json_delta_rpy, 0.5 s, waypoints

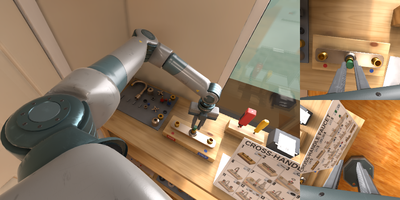R 463 -277 407, 0 0 -100, -82 -58 -1, 40. L 567 183 144, 0 0 -100, 50 -87 0, 21. Base. Head 47 48. Camera 110 57 815, 45 49 -75, 73 -68 0

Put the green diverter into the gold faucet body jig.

{"right": {"position": {"x": 0.0, "y": 0.6, "z": 0.1}}, "left": {"position": {"x": 0.2, "y": -0.2, "z": -13.9}, "rotation": {"roll": 0.2, "pitch": -0.5, "yaw": -0.3}, "grip": 0.10}, "base": {"forward": -0.1, "left": 0.2, "turn_left": 0.1}}
